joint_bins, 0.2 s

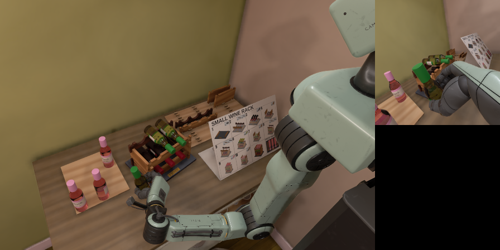R joints -75 -3 110 -66 -99 133, 404 317 147, 71 31 -63, 50 -85 14, 39, tips 19 27 148, 30 86 150, 8 86 149, -14 52 67. Torso joints 753. Base. Camera -141 429 1012, 63 -34 -70, -42 -91 6

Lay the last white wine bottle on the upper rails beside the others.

132 126 142 132 132 88 55 128 128 128 128 128 128 128 128 128 128 128 128 128 128 128 128
